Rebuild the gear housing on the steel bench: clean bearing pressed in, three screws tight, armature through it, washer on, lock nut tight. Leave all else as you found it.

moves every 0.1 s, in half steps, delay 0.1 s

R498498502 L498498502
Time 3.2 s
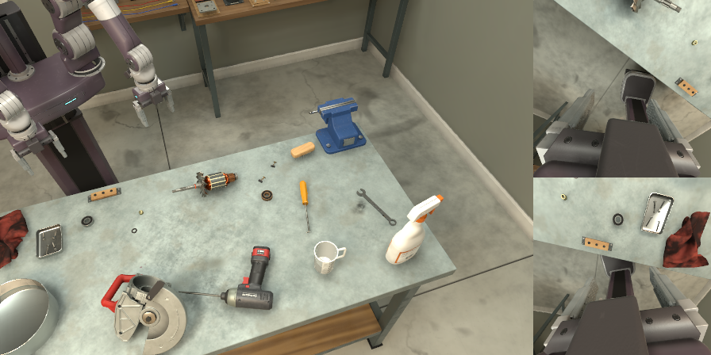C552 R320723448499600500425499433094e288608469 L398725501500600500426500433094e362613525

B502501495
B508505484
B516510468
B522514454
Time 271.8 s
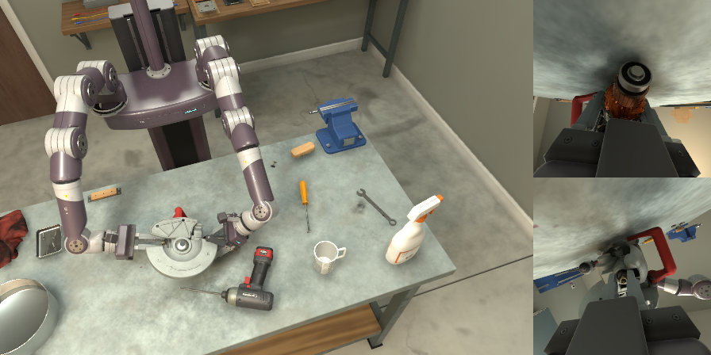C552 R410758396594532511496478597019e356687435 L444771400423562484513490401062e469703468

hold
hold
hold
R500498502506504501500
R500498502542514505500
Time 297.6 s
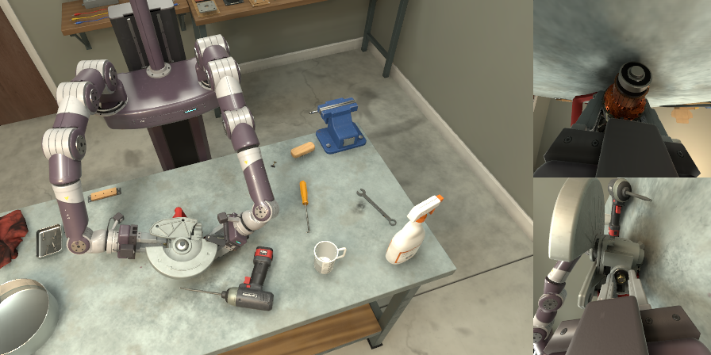C552 R411758397594532511474588460024e356684432 L444771400423562484513490401062e469702468

R498496502401466488500
R500496502401466486500
R500498502403468487500
R500500502401468488500
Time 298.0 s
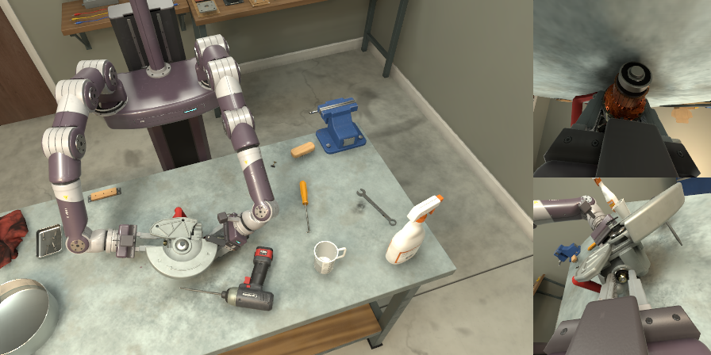C552 R411758397594532511503527404024e356685433 L444771400423562483513490401062e469702468

R498498502401466488500
R500502502401466488500
R502504502399466488500
R502500502399468488500
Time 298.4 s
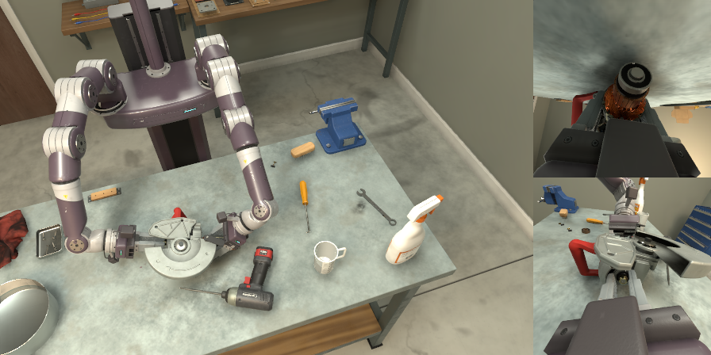C552 R411758397594532511524462411024e356685434 L444771400424562483513490401062e469702468

R501498504401468488500
R502500502401466488500
R502502500401466488500
R502502498399466488500
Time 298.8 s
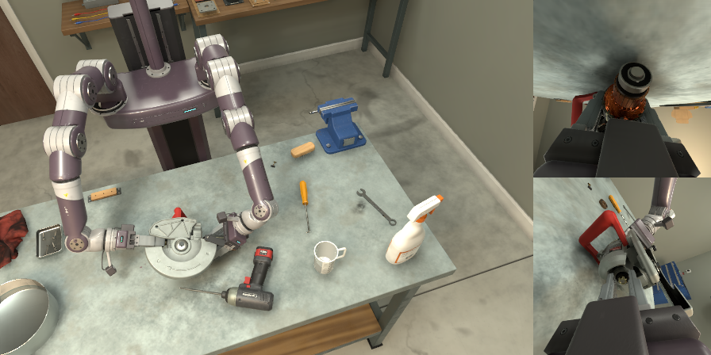C552 R410757398594533511534408479024e356686435 L444771400424563483513489401062e469702468

R504500501399466486500
R499498504401466486500
R497496504403468487500
R498496502401468486500
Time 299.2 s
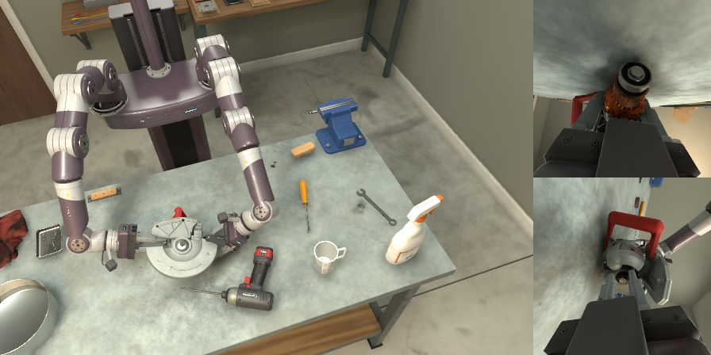C552 R411758397594533511521420556024e356687437 L444771400423562483513490401062e469702468

R500498502401466488500
R500498502406468489495
R502500502443480492500
R503500505482494497500
